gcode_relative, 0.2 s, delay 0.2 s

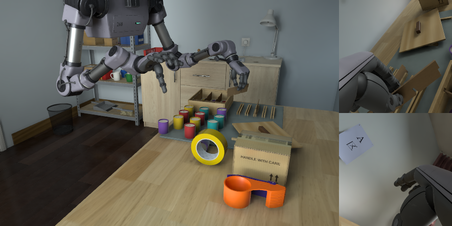R 475 -245 296, 80 -29 -53, 53 -7 84, 96, tips 15 -12 123, 26 105 124, 5 106 125, -16 106 122, -40 102 103. L 496 337 127, 2 -1 -100, -94 33 -2, 0, tips 15 -41 123, 21 -53 124, 5 -53 125, -12 -41 57, -27 -39 52. Base. Camera 979 -981 496, -54 77 -35, 82 57 -2

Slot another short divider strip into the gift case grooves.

T2 G91 G1 X-24.0 Y-5.1 Z-0.6 A-0.5 B-0.3 C-12.3 S0.0
